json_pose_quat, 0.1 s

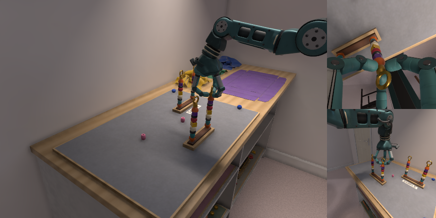R 588 -25 169, -17 -13 -98, -80 -56 22, 16, tips 0 -16 136, 14 8 136, -15 8 137. Base. Camera 259 738 510, 52 -73 -44, -81 -59 2
{"arm": {"position": [0.588, -0.025, 0.169], "rotation": [0.098, 0.883, -0.456, -0.048], "gripper": 0.016, "thumb": [0.000, -0.016, 0.136], "index": [0.014, 0.008, 0.136], "middle": [-0.015, 0.008, 0.137]}, "base": [0.000, 0.000, 0.000]}

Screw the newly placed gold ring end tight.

{"arm": {"position": [0.589, -0.026, 0.169], "rotation": [0.103, 0.969, -0.225, -0.024], "gripper": 0.018, "thumb": [0.000, -0.017, 0.135], "index": [0.016, 0.009, 0.136], "middle": [-0.016, 0.009, 0.136]}}
